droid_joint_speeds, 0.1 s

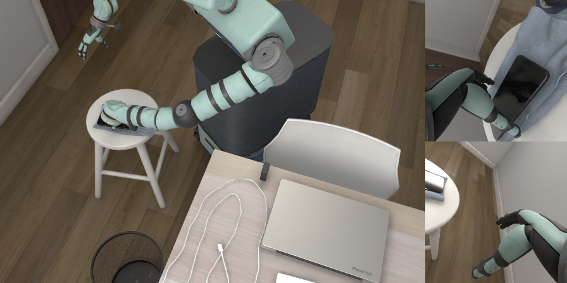R joints 17 120 -32 123 21 -21 107, 500 -432 588, -1 0 -100, 100 0 -1, 81, tips 12 -10 103, 18 89 104, 3 90 105. L joints 94 6 -72 42 123 -63 -87, 564 -177 476, 24 -25 -94, 72 69 0, 61, tips 12 10 103, 13 -89 104, 5 -36 63. Torso joints 15. Camera 868 867 1846, -33 -45 -83, -81 59 0

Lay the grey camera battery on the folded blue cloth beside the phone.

[0.00, 0.00, 0.00, 0.00, 0.00, 0.00, 0.00, 0.00, 0.000, 0.000, 0.000, 0.000, 0.000, 0.000, 0.000, 0.000, 0.000, 0.00, 0.02, 0.00, 0.03, 0.00, 0.00, 0.01, 0.24, 0.000, 0.000, 0.000, 0.000, 0.000, 0.000, 0.000, 0.000, 0.000, 0.000]
